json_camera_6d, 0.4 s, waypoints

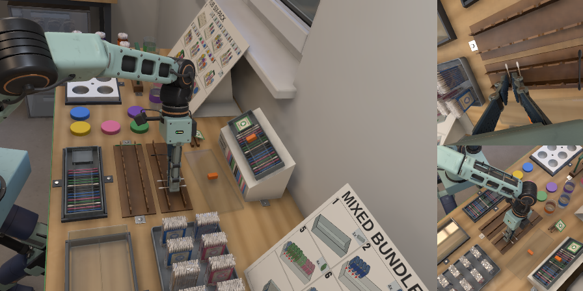R -116 94 923, -7 93 35, -33 -36 87, 11. Camera 701, 18 -76 -63
{"arm": {"position": [-0.116, 0.094, 0.923], "rotation": [-0.941, 0.057, -0.334, -0.332, -0.356, 0.874], "gripper": 0.011}}

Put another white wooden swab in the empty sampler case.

{"arm": {"position": [-0.115, 0.095, 0.924], "rotation": [-0.941, 0.057, -0.334, -0.332, -0.356, 0.874], "gripper": 0.000}}
